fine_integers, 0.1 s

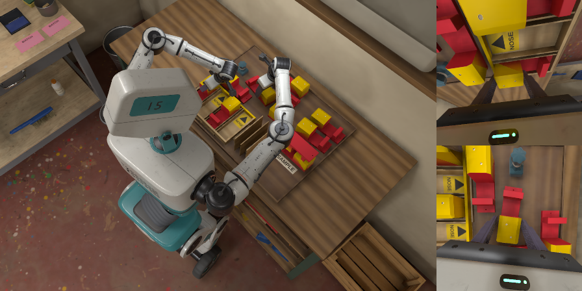R 626 -13 62, 7 25 -96, 96 -28 0, 69. L 492 198 68, 7 49 -87, -99 14 0, 68. Base. Camera -222 -484 1458, 33 29 -90, 64 -77 -2
62640,-1261,6187,-23767,-17736,-3177,6854,49159,19811,6803,-17712,20442,4713,6815,0,0,0

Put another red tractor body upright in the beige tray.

62656,-1252,6177,-23767,-17738,-3176,4554,49160,19810,6703,-17724,20431,4722,8314,0,-4,-3
